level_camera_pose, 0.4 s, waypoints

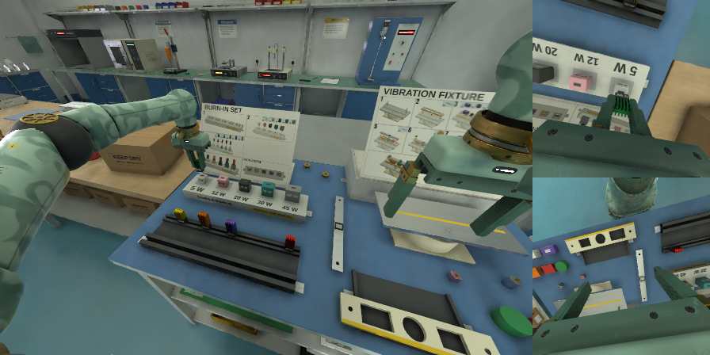R 257 219 172, 0 100 0, -96 0 28, 110. L -247 374 533, 0 100 0, -96 0 27, 25. Base. Camera 457, 0 63 77, 100 0 0
R564555293500600500404500528110 L438593383500600500404500527025 B500500500

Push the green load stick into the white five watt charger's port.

L438595383500600500404500527001
